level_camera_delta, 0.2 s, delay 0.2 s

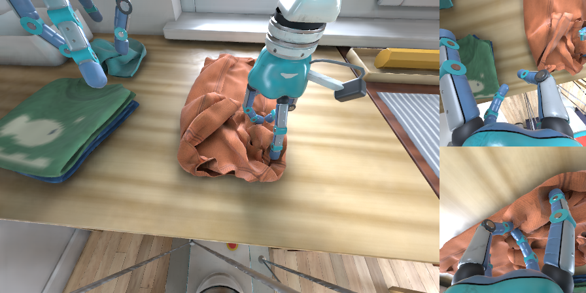R 83 220 209, -2 100 -1, -100 -2 -9, 0, tips 0 -8 120, 76 0 122, 0 5 119, -81 0 120. L -146 94 209, 7 100 -2, 90 -6 42, 26, tips 0 20 123, 96 0 109, 0 -19 123, -95 0 110. Base. Head 0 56. Camera 239, 0 83 56, 100 0 0

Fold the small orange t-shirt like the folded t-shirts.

R502473497500500500500t500523481i499500500m500470471r496500497 L500500500500500500501i500500500m500500500r499500499
